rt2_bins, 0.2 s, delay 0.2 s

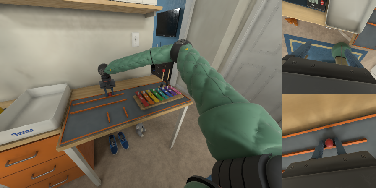R 832 -57 784, 0 0 -100, 0 -100 0, 37. L 590 485 1071, 0 0 -100, 0 -100 0, 110. Base. Head -24 34. Camera 142 -32 1225, 76 -34 -56, -40 -92 1

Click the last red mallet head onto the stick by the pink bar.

0 128 128 128 128 128 128 255 128 128 128 128 128 128 0 128 128 128 128 128
